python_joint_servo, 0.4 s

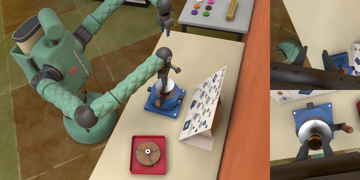R joints 107 23 -88 84 104 -100 -120, 828 3 224, 1 0 -100, 6 -100 0, 35. L joints 131 55 -111 103 115 -98 106, 713 342 282, 0 0 -100, 87 -49 0, 44. Torso joints 443. Base. Camera 1124 -789 1288, -33 50 -80, 91 40 -12
right.servo_j([1.864, 0.401, -1.530, 1.473, 1.812, -1.740, -2.100])
right.gripper.move(0.035)
left.servo_j([2.294, 0.961, -1.932, 1.798, 2.002, -1.716, 1.853])
left.gripper.move(0.044)
torso.move(0.443)
base.move(0.000, 0.000, 0.000)

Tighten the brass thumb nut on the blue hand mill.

right.servo_j([1.912, 0.400, -1.601, 1.474, 1.859, -1.698, -1.182])
right.gripper.move(0.022)
